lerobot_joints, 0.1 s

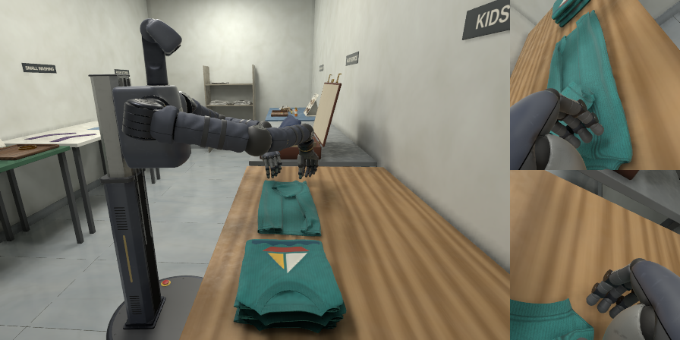R joints 76 -5 -84 51 84 -56 -10, 593 156 44, -10 -5 -99, 44 89 -9, 37, tips 15 21 124, 21 73 126, 4 73 125, -13 73 122, -28 75 109. L joints 45 61 -56 113 96 -56 -50, 446 177 44, 10 -10 -99, -9 99 -11, 38, tips 13 -20 124, 22 -73 126, 3 -73 126, -13 -73 121, -28 -75 109. Torso joints 642. Base. Camera 377 -1055 443, 1 96 -29, 100 -1 -2
{"right_j1.pos": 76.2, "right_j2.pos": -4.8, "right_j3.pos": -83.6, "right_j4.pos": 51.0, "right_j5.pos": 83.5, "right_j6.pos": -56.3, "right_j7.pos": -9.7, "right_grip.pos": 38, "right_thumb_x.pos": 15.0, "right_thumb_y.pos": 20.8, "right_thumb_z.pos": 123.9, "right_index_x.pos": 21.4, "right_index_y.pos": 72.9, "right_index_z.pos": 125.9, "right_middle_x.pos": 3.9, "right_middle_y.pos": 72.6, "right_middle_z.pos": 125.3, "right_ring_x.pos": -12.8, "right_ring_y.pos": 72.8, "right_ring_z.pos": 121.7, "right_little_x.pos": -27.6, "right_little_y.pos": 75.0, "right_little_z.pos": 109.0, "left_j1.pos": 45.2, "left_j2.pos": 61.5, "left_j3.pos": -56.4, "left_j4.pos": 112.9, "left_j5.pos": 96.5, "left_j6.pos": -56.0, "left_j7.pos": -49.6, "left_grip.pos": 40, "left_thumb_x.pos": 13.4, "left_thumb_y.pos": -19.8, "left_thumb_z.pos": 123.5, "left_index_x.pos": 21.8, "left_index_y.pos": -72.9, "left_index_z.pos": 125.7, "left_middle_x.pos": 3.3, "left_middle_y.pos": -73.5, "left_middle_z.pos": 126.0, "left_ring_x.pos": -12.6, "left_ring_y.pos": -72.9, "left_ring_z.pos": 121.2, "left_little_x.pos": -27.8, "left_little_y.pos": -74.9, "left_little_z.pos": 108.8, "t1.pos": 642.4, "forward.pos": 0.0, "left.pos": 0.0, "turn_left.pos": 0.0}

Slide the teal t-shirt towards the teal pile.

{"right_j1.pos": 75.3, "right_j2.pos": -4.1, "right_j3.pos": -82.6, "right_j4.pos": 51.4, "right_j5.pos": 84.2, "right_j6.pos": -55.3, "right_j7.pos": -11.2, "right_grip.pos": 39, "right_thumb_x.pos": 15.2, "right_thumb_y.pos": 20.9, "right_thumb_z.pos": 123.9, "right_index_x.pos": 22.1, "right_index_y.pos": 72.8, "right_index_z.pos": 126.2, "right_middle_x.pos": 4.0, "right_middle_y.pos": 73.1, "right_middle_z.pos": 125.2, "right_ring_x.pos": -12.7, "right_ring_y.pos": 72.3, "right_ring_z.pos": 121.7, "right_little_x.pos": -27.7, "right_little_y.pos": 74.7, "right_little_z.pos": 108.9, "left_j1.pos": 46.2, "left_j2.pos": 60.7, "left_j3.pos": -56.9, "left_j4.pos": 112.6, "left_j5.pos": 95.4, "left_j6.pos": -57.6, "left_j7.pos": -48.7, "left_grip.pos": 38, "left_thumb_x.pos": 15.4, "left_thumb_y.pos": -20.8, "left_thumb_z.pos": 124.5, "left_index_x.pos": 20.8, "left_index_y.pos": -72.9, "left_index_z.pos": 125.7, "left_middle_x.pos": 4.3, "left_middle_y.pos": -72.5, "left_middle_z.pos": 125.0, "left_ring_x.pos": -12.6, "left_ring_y.pos": -73.0, "left_ring_z.pos": 121.2, "left_little_x.pos": -27.7, "left_little_y.pos": -75.0, "left_little_z.pos": 108.8, "t1.pos": 642.3, "forward.pos": 0.0, "left.pos": 0.0, "turn_left.pos": 0.0}
